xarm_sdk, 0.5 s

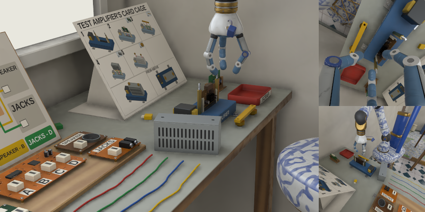R 435 45 145, 0 -1 -100, 94 33 -1, 48, tips 0 -28 146, 29 17 147, -29 17 147. Camera -462 1105 503, 70 -64 -32, -68 -73 -2
arm.set_servo_cartesian([434.7, 45.0, 145.3, -179.7, 0.3, 109.5])
arm.set_gripper_position(285)
arm.move_thumb(0.0, -28.5, 146.5)
arm.move_index(29.0, 16.7, 146.6)
arm.move_middle(-28.9, 16.9, 146.9)

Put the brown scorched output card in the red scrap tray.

arm.set_servo_cartesian([475.5, 74.6, 105.0, -179.9, 0.4, 109.5])
arm.set_gripper_position(284)
arm.move_index(29.1, 16.7, 146.6)
arm.move_middle(-28.3, 16.9, 147.1)
